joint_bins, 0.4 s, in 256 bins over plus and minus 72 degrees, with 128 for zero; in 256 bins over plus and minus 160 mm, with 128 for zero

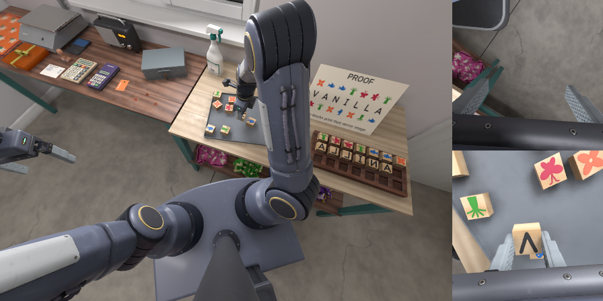R joints -33 45 -44 103 15 41 119, 463 -201 79, 0 0 -100, 75 -66 0, 36. L joints 26 -10 0 105 -18 76 -23, 289 413 294, 0 0 -100, 0 100 0, 110. Torso joints 427. Base. Head -14 66. Camera 30 -14 709, 39 -10 -91, -25 -97 0

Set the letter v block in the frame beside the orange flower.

141 109 126 145 114 120 96 68 128 128 128 128 128 128 128 255 128 128 128 128 128 128
